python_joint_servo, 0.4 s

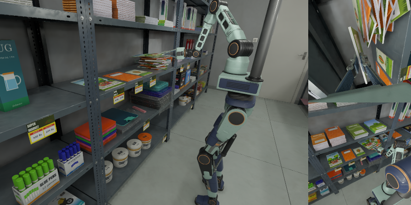R joints 40 41 4 119 -53 -69 104, 636 -191 1102, 97 20 -12, -11 -3 -99, 7. Torso joints 428. Base. Camera -39 1193 1263, 44 -82 -38, -87 -49 5
arm.servo_j([0.697, 0.718, 0.069, 2.074, -0.919, -1.197, 1.815])
arm.gripper.move(0.007)
torso.move(0.428)
base.move(0.000, 0.000, 0.000)

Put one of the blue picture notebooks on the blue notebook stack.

arm.servo_j([0.556, 0.572, 0.156, 2.276, -0.671, -1.105, 1.683])
arm.gripper.move(0.000)
